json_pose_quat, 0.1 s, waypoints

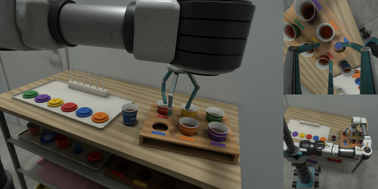R 347 -559 133, 0 -1 -100, -31 95 -1, 86, tips 0 -49 199, 43 25 199, -43 25 199. Base. Camera -289 -568 478, 88 19 -43, 23 -97 5
{"arm": {"position": [0.347, -0.559, 0.133], "rotation": [0.000, -0.159, 0.987, -0.003], "gripper": 0.086, "thumb": [0.000, -0.049, 0.199], "index": [0.043, 0.025, 0.199], "middle": [-0.043, 0.025, 0.199]}, "base": [0.000, 0.000, 0.000]}

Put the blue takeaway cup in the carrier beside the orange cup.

{"arm": {"position": [0.362, -0.468, 0.130], "rotation": [0.002, -0.159, 0.987, -0.001], "thumb": [0.000, -0.050, 0.199], "index": [0.043, 0.024, 0.199], "middle": [-0.042, 0.024, 0.199]}, "base": [0.000, -0.001, 0.000]}
